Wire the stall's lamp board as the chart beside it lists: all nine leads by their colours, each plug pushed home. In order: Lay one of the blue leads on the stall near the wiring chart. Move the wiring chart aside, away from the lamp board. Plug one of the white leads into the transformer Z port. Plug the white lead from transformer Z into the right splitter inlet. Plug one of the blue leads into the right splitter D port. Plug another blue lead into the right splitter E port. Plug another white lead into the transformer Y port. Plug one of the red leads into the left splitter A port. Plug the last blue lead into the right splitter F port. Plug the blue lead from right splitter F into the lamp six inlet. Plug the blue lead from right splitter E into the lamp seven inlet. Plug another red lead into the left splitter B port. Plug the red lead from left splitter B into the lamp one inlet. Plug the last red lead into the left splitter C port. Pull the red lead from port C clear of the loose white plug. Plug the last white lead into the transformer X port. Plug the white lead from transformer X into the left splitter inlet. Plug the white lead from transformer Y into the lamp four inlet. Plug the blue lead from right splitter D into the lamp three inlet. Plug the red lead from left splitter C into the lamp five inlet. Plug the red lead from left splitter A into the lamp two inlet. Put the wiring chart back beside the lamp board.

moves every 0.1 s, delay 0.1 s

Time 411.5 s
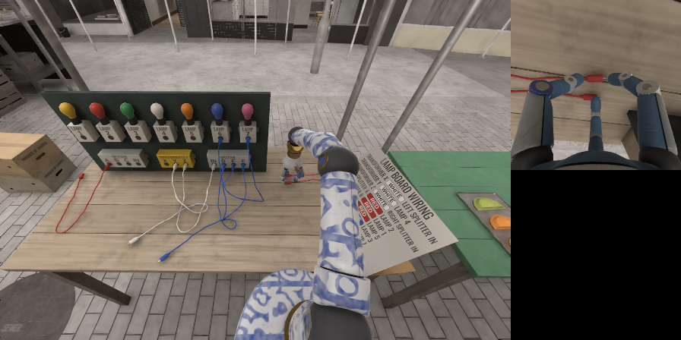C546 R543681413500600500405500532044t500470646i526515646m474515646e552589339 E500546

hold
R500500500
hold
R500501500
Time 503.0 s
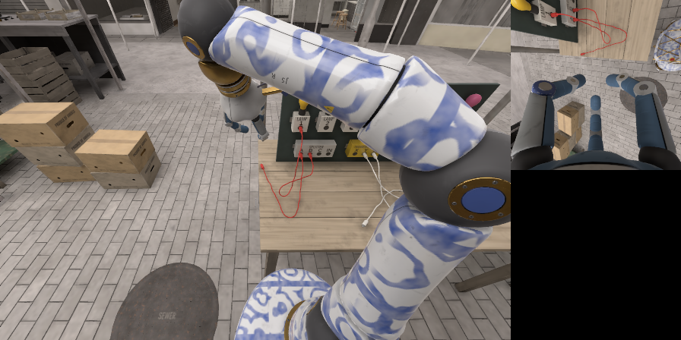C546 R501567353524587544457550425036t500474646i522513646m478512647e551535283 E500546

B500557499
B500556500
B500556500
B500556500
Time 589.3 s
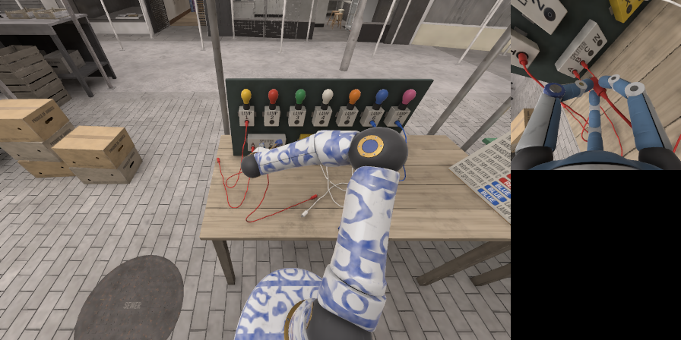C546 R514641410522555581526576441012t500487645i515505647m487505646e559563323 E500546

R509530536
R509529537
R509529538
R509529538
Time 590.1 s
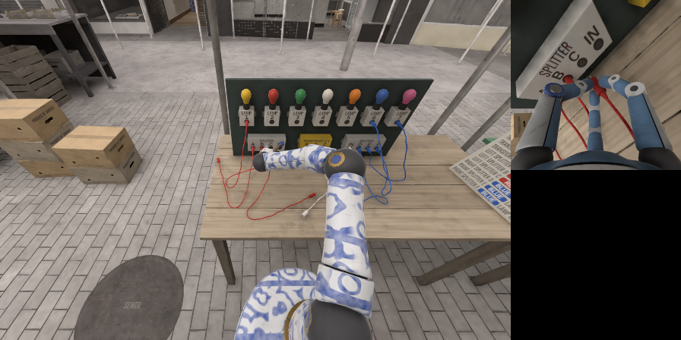C546 R521665438521555580527576441012t500487645i515505646m487505646e556589338 E500546

Rt500501500
R500498500501500500500
hold
hold
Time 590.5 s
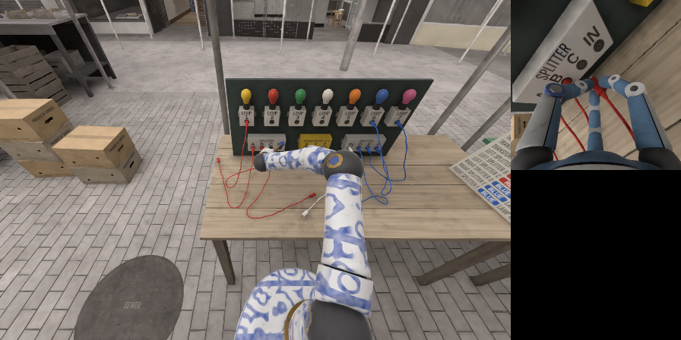C546 R521665439521555581527576441011t500488645i515505646m487505646e556589338 E500546

R501500507t500502499i491498496m508498496
R501500515500499500500t500503498i489497495m511497495
R501501518
R502500516t500503499i489497495m511497495
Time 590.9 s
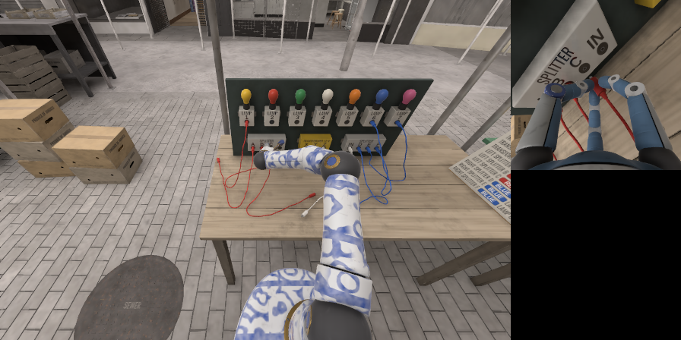C546 R521665444521555581527576441010t500489644i514505646m487504646e555591339 E500546

R501500509
hold
R500499501
hold
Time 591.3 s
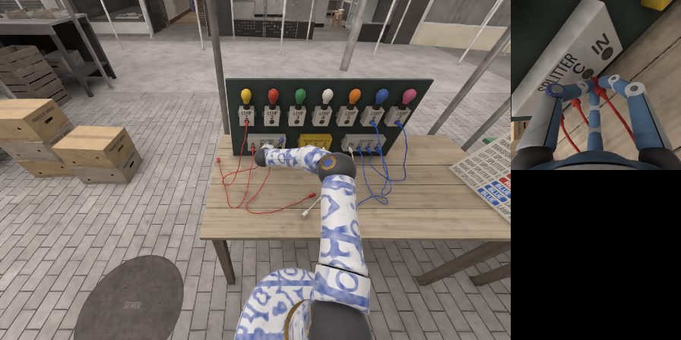C546 R521665446520555581528576442010t500490644i514505646m487504646e554593340 E500546

hold
hold
hold
hold
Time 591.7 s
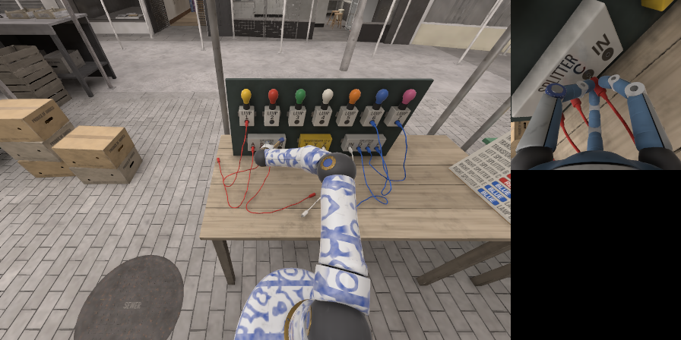C546 R521665446520555581528576442010t500490644i514505646m487504646e554593340 E500546

hold
hold
R500499499501499500500
R500499500502498500500
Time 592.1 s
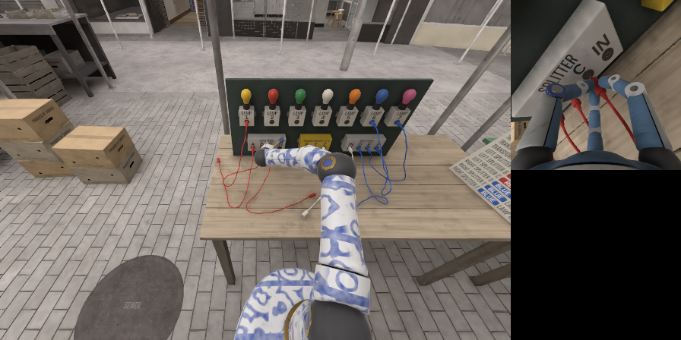C546 R521665446520554582528577442010t500490644i514505646m487504646e554592340 E500546

R500499502
R500500503
R500500504
R500500504
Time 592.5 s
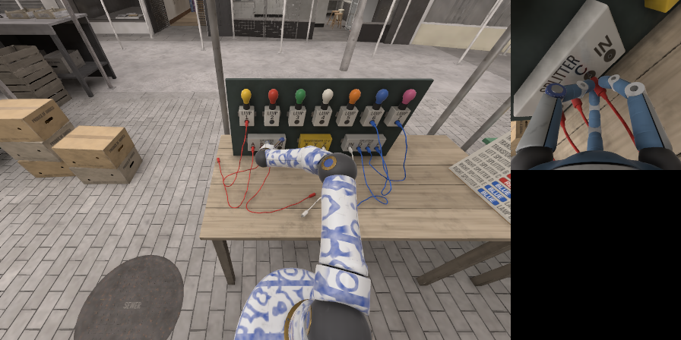C546 R521665447519553582529577443010t500490644i514505646m487504646e554593340 E500546

R500500504
R500500504
hold
hold
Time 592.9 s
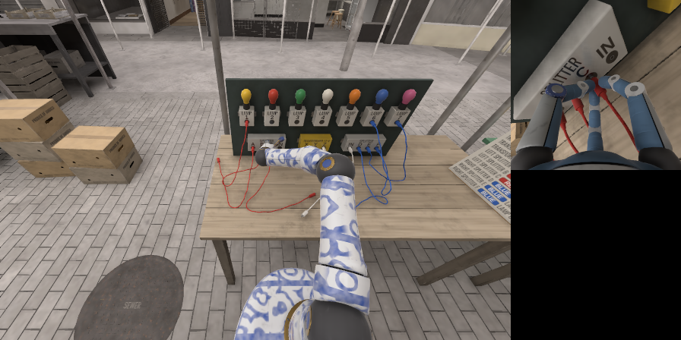C546 R521665448519553582529577443010t500490644i514505646m487504646e553594340 E500546

hold
hold
R500499502t500503499i487495494m513495494
R500499502501501500500t500504498i486495493
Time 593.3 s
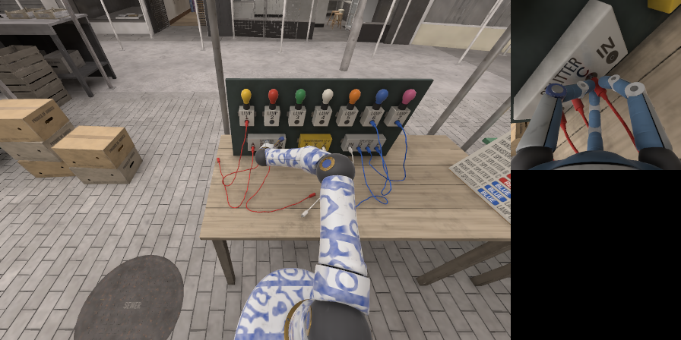C546 R521665448519553582529577443009t500490644i514505646m487504646e553594340 E500546

R500500503m514495493
R500500504
R501500505
R501500505
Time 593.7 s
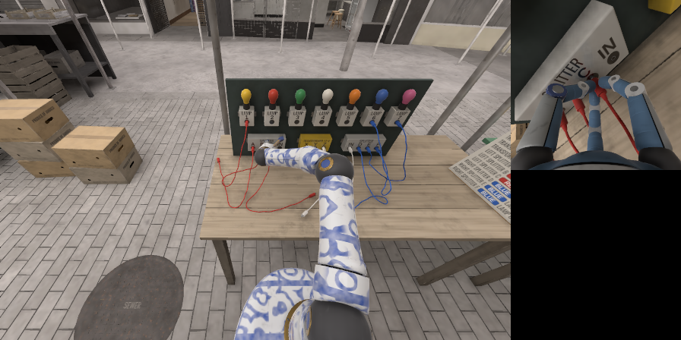C546 R521664449520553583528578444009t500491643i514505646m488505646e553594341 E500546

hold
hold
hold
R501500502
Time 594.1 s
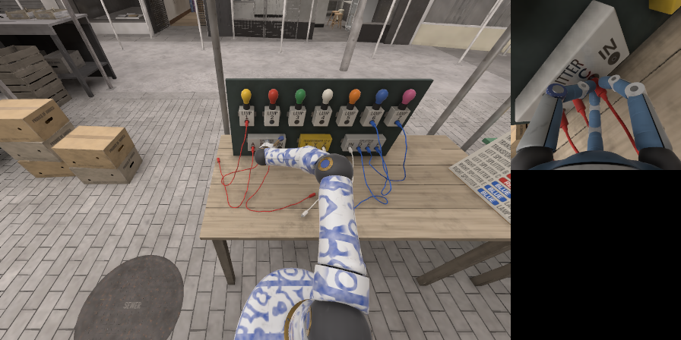C546 R521664449520553583528578444009t500491643i514505646m488505646e553594341 E500546

R501500500t500498500i491497496m508498496
Rt500490502i501503499m499503499
Rt500485503i507507500m492507500
Rt500487503i508507501m491508501
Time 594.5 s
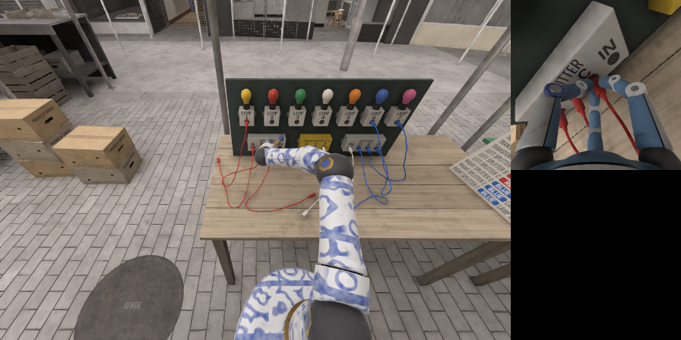C546 R521664449520553583528578444018t500483645i516508646m485507646e553594340 E500546

R500501500501500500500i507506501m491507501
R501504498506499500500t500496501i503502501m493505501
R503507497513497500500t500496501m495504500
R503508496516496500500
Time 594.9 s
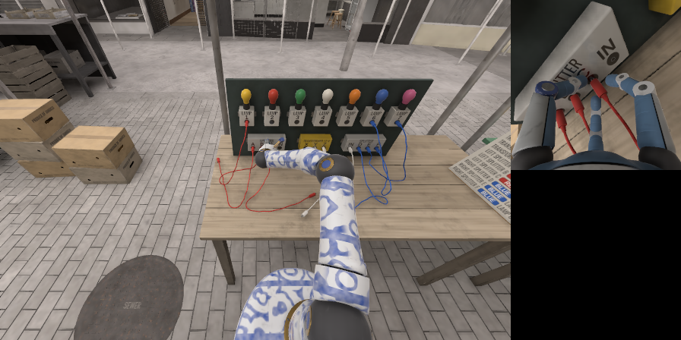C546 R522666449517543589530584454037t500475647i522513647m476515647e555596340 E500546

R502507495516496500500t500499500m499501500
R501505497511498500500m502498500
Rt500501500m503497500
hold
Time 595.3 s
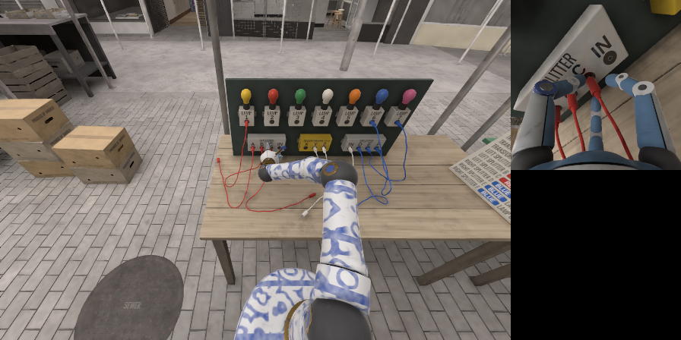C546 R522667448515532594531589465036t500475647i522513647m476514647e558601341 E500546

Rm502499500
hold
hold
hold
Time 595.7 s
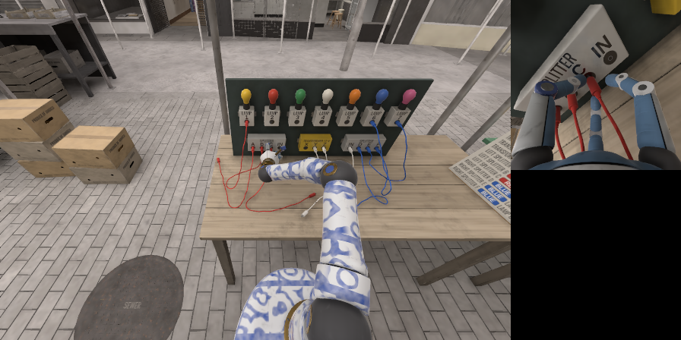C546 R522667448515531594531589466034t500475647i522513647m478513647e558601341 E500546

hold
hold
Rt500506500i495497500m504497500
hold
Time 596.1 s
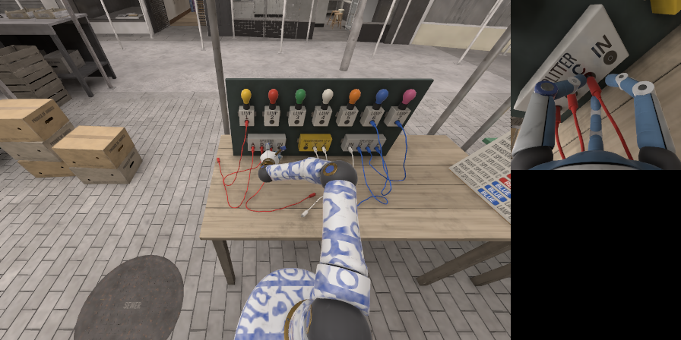C546 R522667448515531594531589466029t500478647i520511647m480512647e558601341 E500546

Rt500506500i495497500m504497500
Rt500506500i495497500m505498500
Rt500506500i495497500m505498500
Rt500501500i495497500m505498500
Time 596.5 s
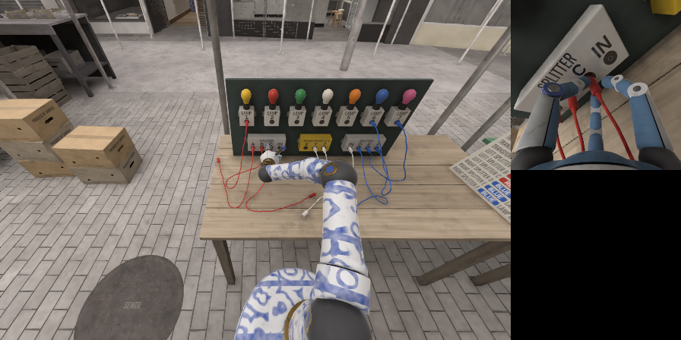C546 R522667448515531594531589466018t500484647i515509647m484509647e558601341 E500546

Rt500499499i494497499m505497500
Ri494497500m500499500
Rt500503499i498499499m502499499
Rt500514494i487492491m515492491
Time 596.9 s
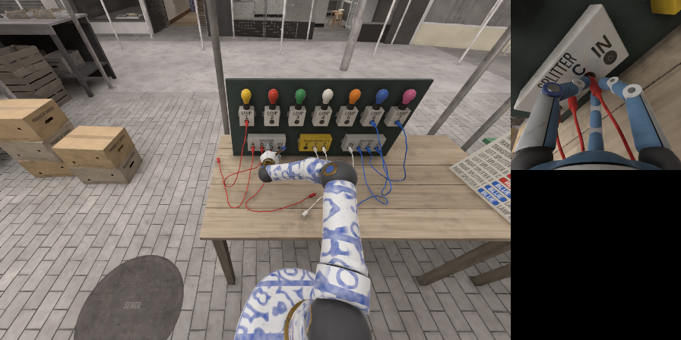C546 R522667448515531594531589466015t500483647i511506648m485508647e558601341 E500546

Rt500522489i477487483m526486483
Rt500521488i476486482m526485482
R500500500498499500500t500522488i475486481m526485481
R500499501494499500500t500524486i473485478m529483478
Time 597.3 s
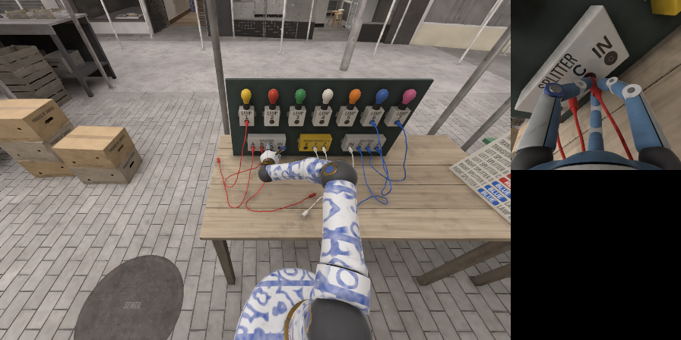C546 R522667448515532594531589465011t500486646i510505646m487507646e558600341 E500546

R500498503492499500500t500526484i470483474m531482474
R500499507t500527483i469482473m533481472
R500501511
R500501514t500525484
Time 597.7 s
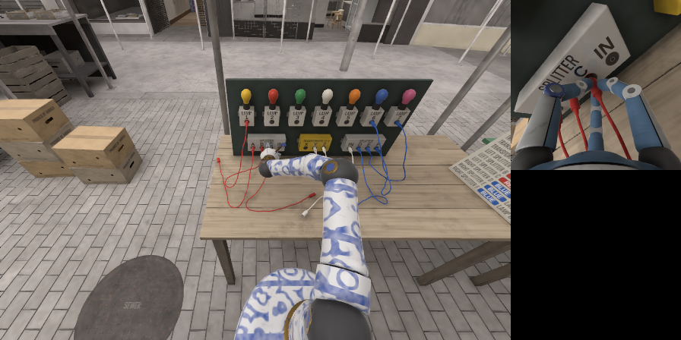C546 R522666450514538591531586460010t500487645i509506646m488508646e557598341 E500546

R500501514
R500502510498500500500
R500502507
R500503501500500500500
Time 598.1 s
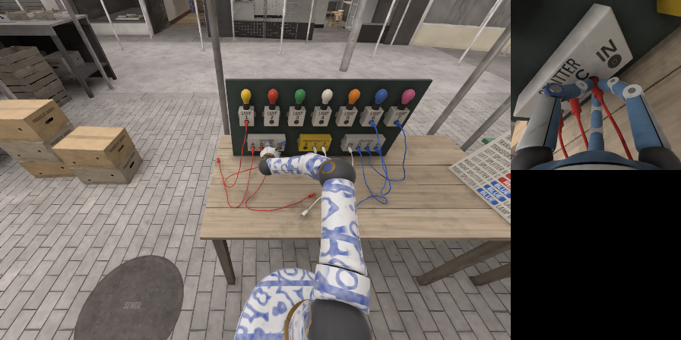C545 R522666451514540591531585458010t500488645i510506646m488509646e556598342 E500546

R500503499502500500500
hold
R500502500t500526484m532481474
hold
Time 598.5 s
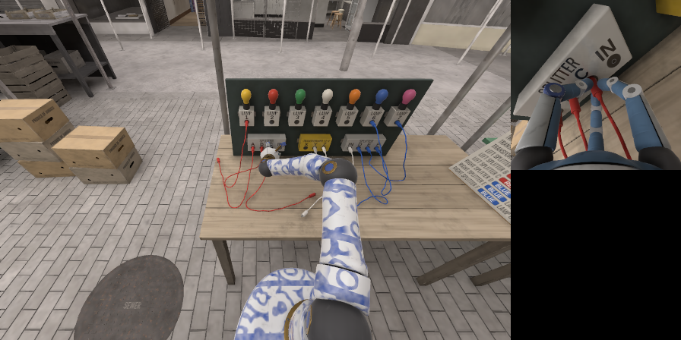C546 R522666450514538592531586460010t500486645i510505646m488508646e557598341 E500546

hold
Rt500514493i482490489m518490489
Rt500500499i499500500m501500500
Rt500499500i501500500m499500500
Rt500499500i501501500m499501500
Rt500499499i501501499m499501499
Rt500499499i501501499m498501499
Rt500491500i509506500m493504500
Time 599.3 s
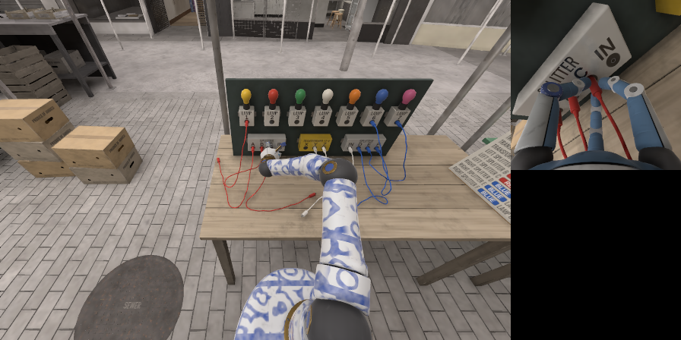C546 R522667450514538591531586460017t500482645i513507646m485509646e557598341 E500546

Rt500490501i510507500
Rt500491501i508505501
Rt500498501i503502501
R499497498t500499501m498500500
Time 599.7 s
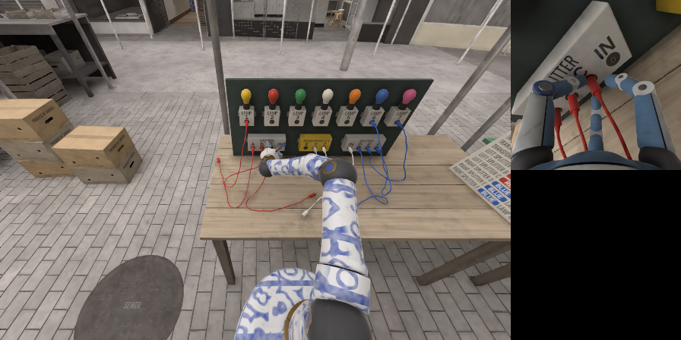C546 R522667450514538591531586460033t500475646i522512647m479513646e557598341 E500546

R498493493t500499501
R496486483t500499501i501500500
R492478471m499501500e510476491
R490473464
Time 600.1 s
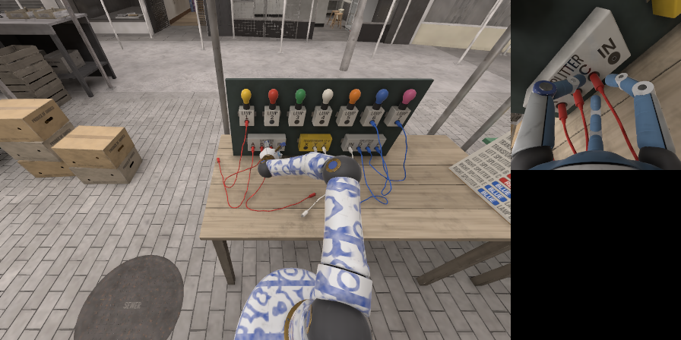C546 R519660441514538592531586460035t500474647i522512647m478513646e559592338 E500546

R490471462
R492477471
R496488485499500500500
hold
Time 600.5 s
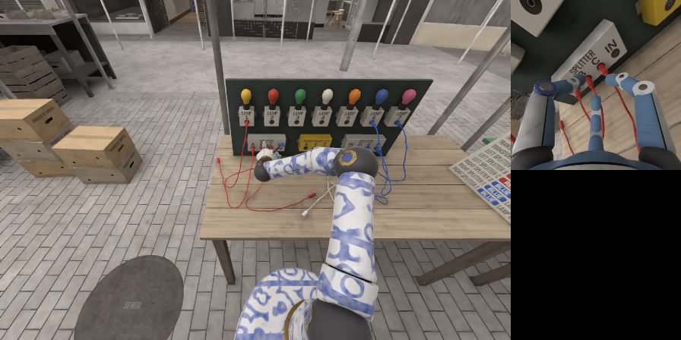C546 R517653431514538591531586459036t500474647i523512647m478513646e561582334 E500546

hold
hold
hold
R502501500
R509503499498503500500
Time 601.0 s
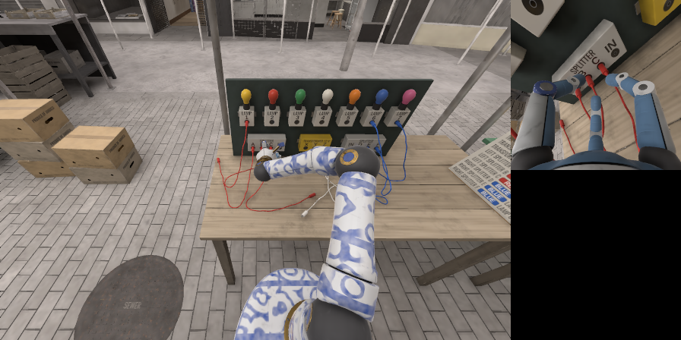C546 R517653431514538591531586459036t500474647i523512647m478513646e561582334 E500546

R523507498494508501500e507501498
R538512495490513502500e513502496
R551518490486517503500e517501494
R560523482482521504500e520502493
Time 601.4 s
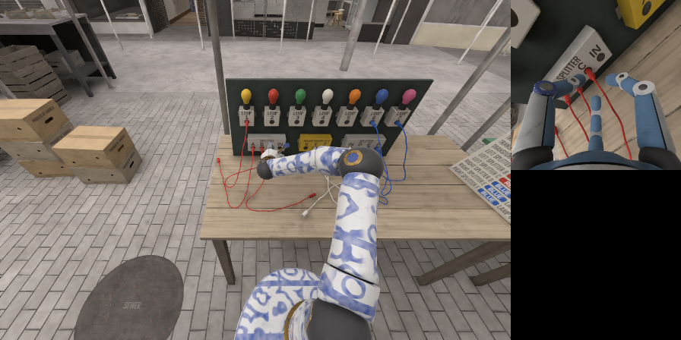C546 R532658429527550582521580444036t500474647i523512647m478513646e566582332 E500546

R562526474478523507500e523502491
R559528465474524511500e525502489
R550526458472523514500
R538523453473521518500
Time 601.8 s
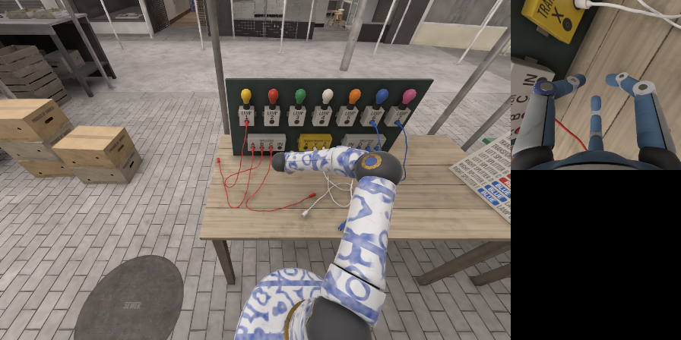C546 R556670414540578549488557419036t500474647i523512647m478513646e576583328 E500546

R525518453474519521500e525502485
R514511457477516522500e522502486
R504504464480513522500e520502486
R499499471484510521500e518503488
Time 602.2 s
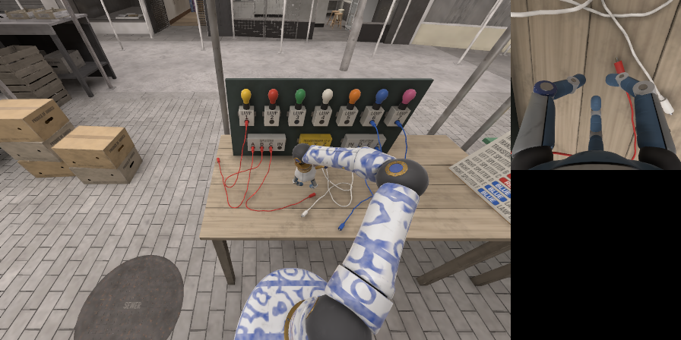C546 R563676395520597513456521412036t500474647i523512647m478513646e586583322 E500546

R496496479488508518500e514503490
R495495487492505514500e509502493
R496497493496503508500
R499498497498501504500
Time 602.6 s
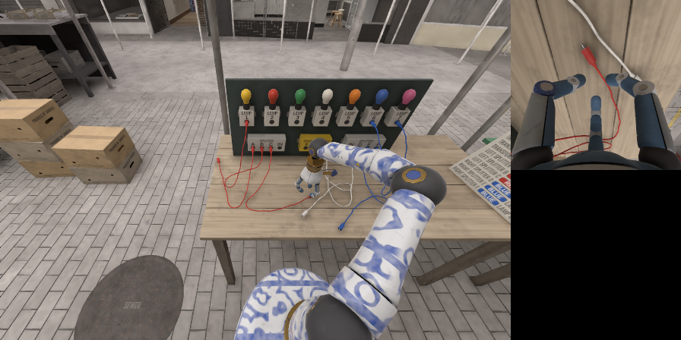C546 R560675388501600501447501415036t500474647i523512647m478513646e590584318 E500546

hold
R500500500
hold
hold
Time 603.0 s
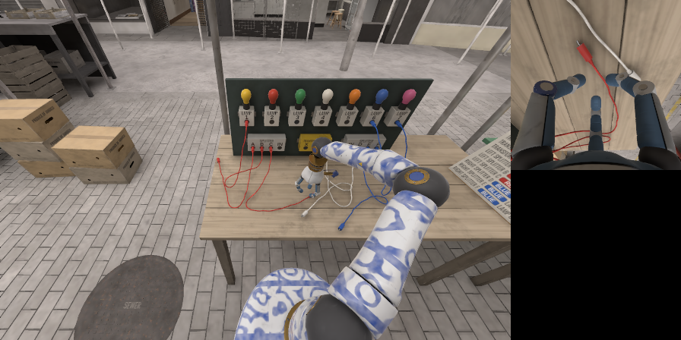C546 R560675388500600500447500415036t500474647i523512647m478513646e591584318 E500546

R501503500t500502499i499500499
R502518498500497500500i498499499m501499500
R502532496500494500500t500506498i493497498m506496498
R501532497500495500500t500502500i499500500m501499500
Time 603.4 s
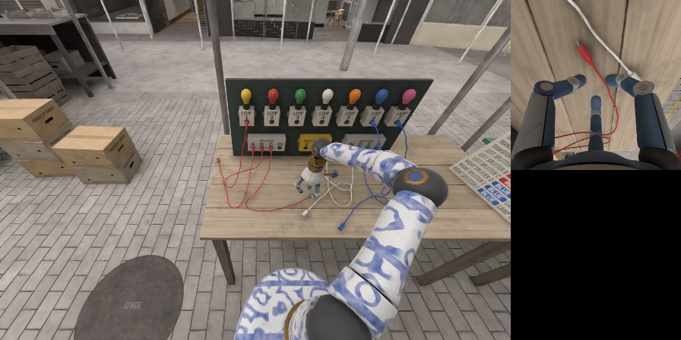C546 R561680388500600500450499414034t500476646i521512646m478513646e592588319 E500546

R501522498t500502499i497499499m503498499
R500515499t500507497i491495496m509495496
R500512500t500501500i499499500m501500500
R500507501t500504499i495497498m505497498
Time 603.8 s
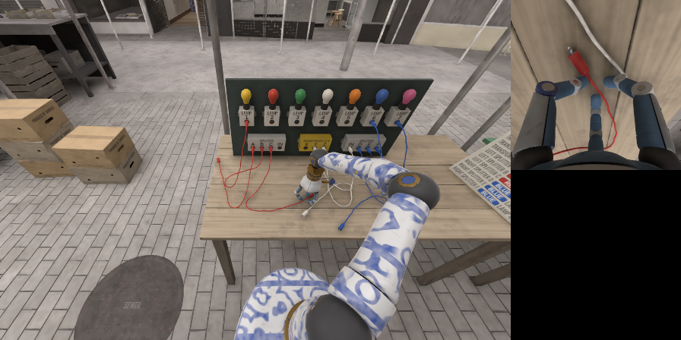C546 R561689387500600499452499412020t500481644i515509644m485509644e592592321 E500546

Rt500495503i506503503m495503503
Rt500493503i506504503
R499502499500500500500t500496503i503502503m498501502
Rt500500502i500500502m501499501
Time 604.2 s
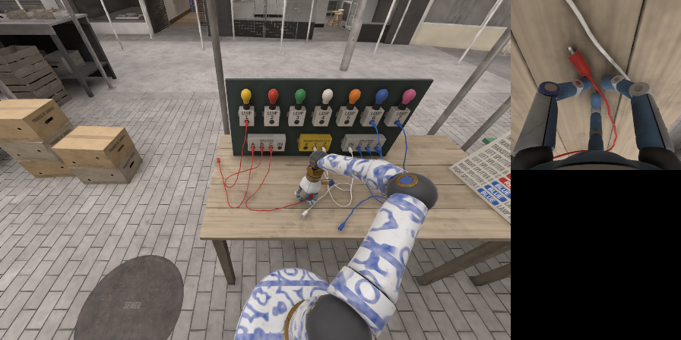C546 R561689387500600500452500412021t500482645i516509645m484510645e592592321 E500546

Ri499500502
Rt500502501i498499501m502499501
R500504500t500503501i497499501m503498501
Rt500504501i497498501m503498501
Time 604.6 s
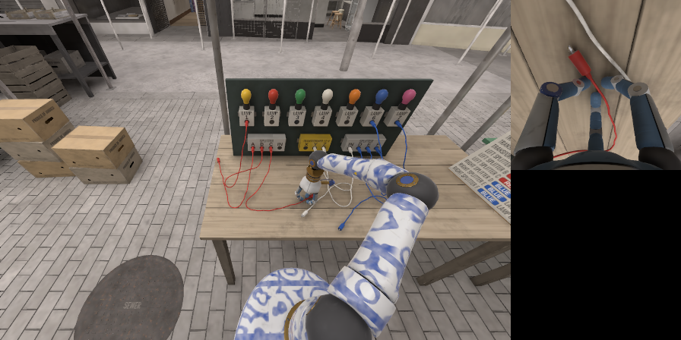C546 R561689387500600500452500412018t500483646i514509646m485509646e592591321 E500546

Rt500504500i497498500m504498500
Rt500505500i496497500m505497500
Rt500506500i496497500m505497500
Ri496498500m504497500
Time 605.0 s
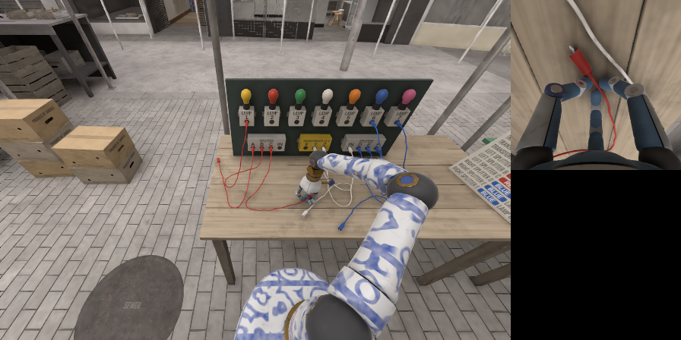C546 R561689388500600501452501412009t500488647i511506647m489506647e592591321 E500546

Rt500505500i495498500m505497500
Rt500506499m506497499
Rt500507499i494497499m506497499
Rt500507499i493497499m507496499
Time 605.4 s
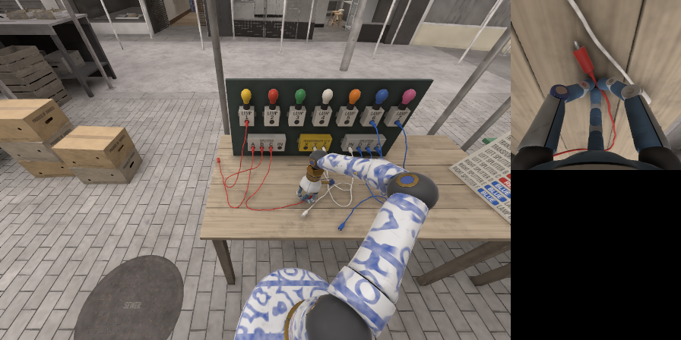C546 R561689388500600500452500412005t500490648i510505648m491505648e592591321 E500546

Rt500502499i498499499
Rm508496498
Rt500508496i492496496m508496495
Rt500514493i483492491m515492490
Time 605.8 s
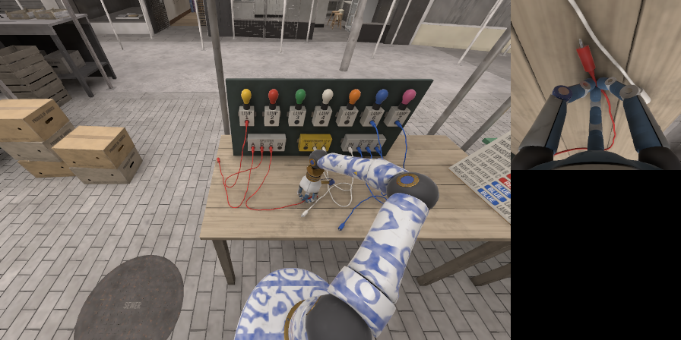C546 R561689387500600500452500412003t500491648i511504648m494503648e592591321 E500546

Rt500519490i477489486m520489485
Rt500519490i477488485m521488485
R500505500
R500500500m521489485
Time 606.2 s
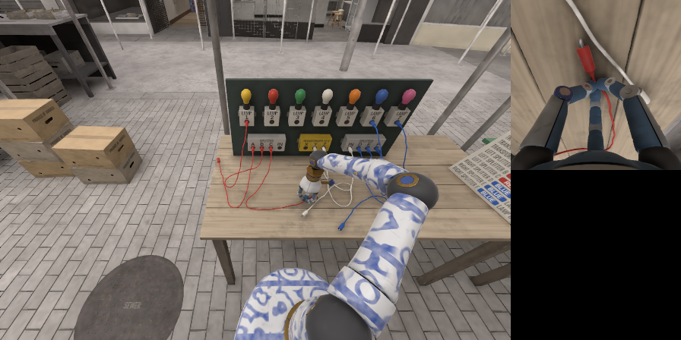C546 R561689387500600500452500412000t500494647i509504647m494503647e592591321 E500546

R500495500
R500494500
hold
hold
